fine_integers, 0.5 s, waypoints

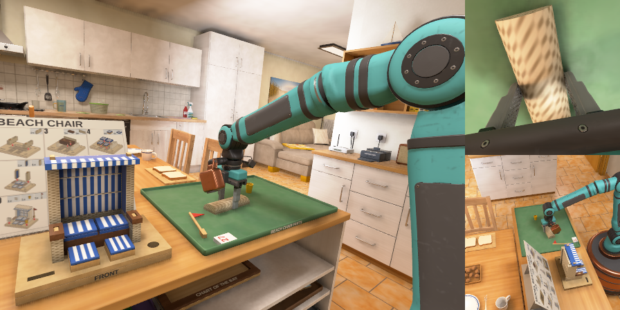R 660 233 821, 0 0 -100, -84 -54 0, 57. Base. Camera -127 427 1136, 95 -24 -18, -22 -97 9
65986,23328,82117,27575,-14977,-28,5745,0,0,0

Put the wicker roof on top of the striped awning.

65058,24825,88401,26543,-16821,-62,4753,-1,-1,0
